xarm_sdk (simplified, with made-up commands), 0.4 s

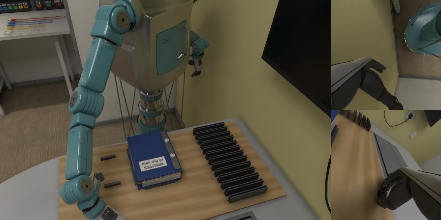R 414 -614 774, 0 0 -100, 98 21 0, 30, tips 15 24 124, 24 68 125, 6 69 125. L 15 318 785, -80 14 -59, -60 -29 75, 96, tips 15 12 123, 21 -106 124, 4 -106 125. Base. Camera 728 -795 1592, -47 59 -66, 77 63 2
right.set_servo_cartesian([413.5, -613.6, 773.7, 180.0, 0.1, 101.9])
right.set_gripper_position(263)
right.move_thumb(15.2, 24.2, 124.1)
right.move_index(23.9, 68.3, 125.5)
right.move_middle(6.0, 69.4, 124.9)
left.set_servo_cartesian([14.7, 318.5, 785.4, 128.2, 18.4, -85.7])
left.set_gripper_position(850)
left.move_thumb(15.2, 12.0, 123.1)
left.move_index(21.2, -105.7, 124.2)
left.move_middle(4.1, -106.2, 125.3)
base.move(0.0, 0.0, 0.0)

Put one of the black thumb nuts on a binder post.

right.set_gripper_position(156)
right.move_thumb(15.2, 29.6, 124.2)
right.move_index(24.0, 60.6, 125.5)
right.move_middle(6.0, 64.0, 124.9)
left.set_servo_cartesian([14.7, 318.4, 785.4, 128.4, 18.4, -85.6])
base.move(-0.1, 0.0, 0.0)
